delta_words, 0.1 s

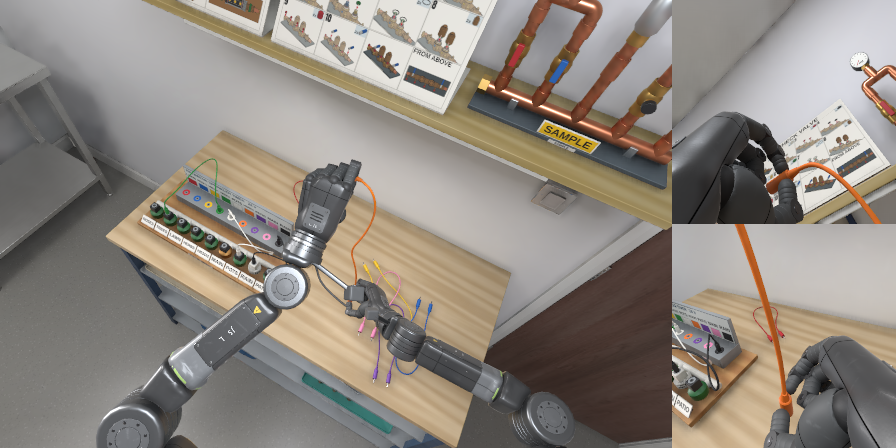R 133 964 409, -65 73 21, 25 -5 97, 7, tips 18 31 106, 18 63 108, 6 43 74, -10 40 66, -22 39 60. L 83 502 447, 40 17 90, -7 98 -16, 0, tips 20 -35 106, 20 -56 108, 6 -45 63, -10 -43 56, -22 -42 50. Base. Camera 2035, 9 83 56, 99 -10 0

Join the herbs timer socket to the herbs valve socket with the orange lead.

R right 0 tipaway 0 close 3t500501500i501495500m500501500r500500500l501500500 L right 0 open 1t501489495i501511493m500500500r500501500l500500500
